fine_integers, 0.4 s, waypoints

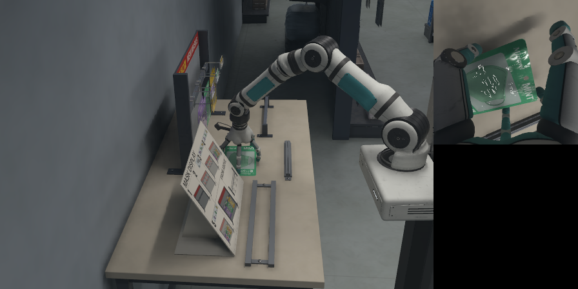R 571 -401 29, 0 -22 -98, -97 -23 5, 132, tips 0 -75 147, 102 -33 138, 43 59 147, -43 60 147, -110 -35 132. Base. Camera 556 1381 1057, 5 -88 -48, -100 -4 -5
57107,-40145,2932,23266,-18383,2029,13198,0,-7486,14673,10179,-3301,13754,4295,5883,14740,-4329,6035,14670,-10953,-3543,13161,0,0,0

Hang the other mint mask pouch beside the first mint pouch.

52636,-39553,4216,22052,-20525,1508,13151,0,-7373,14709,10699,-3440,13391,4295,5982,14640,-4281,5914,14709,-10800,-3492,13396,-7,3,0
